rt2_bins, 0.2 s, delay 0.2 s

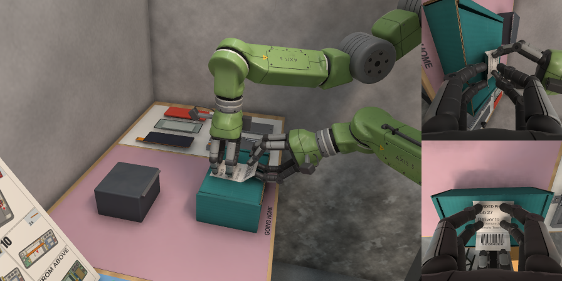R 490 1 897, 0 0 -100, -2 -100 0, 29, tips 18 -23 146, 18 22 146, -18 23 147, -18 -24 147. L 416 1 914, 87 -2 -49, 49 -1 87, 16, tips 18 16 146, 18 -17 147, -18 -16 146, -18 16 147. Base. Camera 384 658 1342, 19 -85 -50, -97 -23 3

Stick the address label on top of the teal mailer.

0 128 128 128 128 128 128 190 128 129 129 128 128 129 128 128 128 128 129 128 109 133 134 128 128 128 223 128 128 128 128 128 128 128 128 128 128 128 128 128 128 128
